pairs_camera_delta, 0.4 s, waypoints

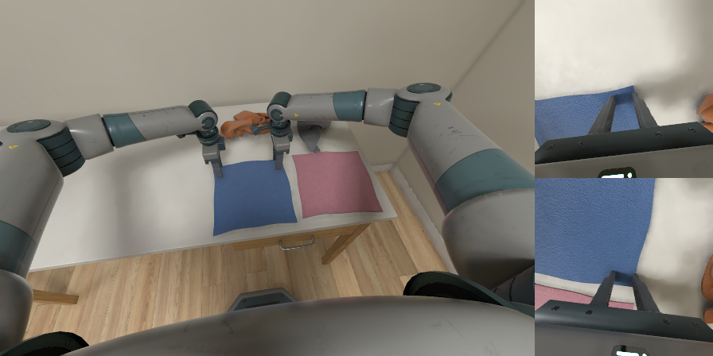R 40 -63 838, -1 57 82, -16 -81 56, 40. L -187 -31 817, 0 57 82, -16 -81 56, 40. Base. Head -8 55. Camera 1489, 0 -57 -82

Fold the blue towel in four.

R: position x=+0 y=+1 z=+1 rotation rx=-0.1 ry=+0.0 rz=+0.0 grip=-6 | L: position x=+0 y=+2 z=+3 grip=-8 | base forward=+0 left=+0 turn_left=+0.0
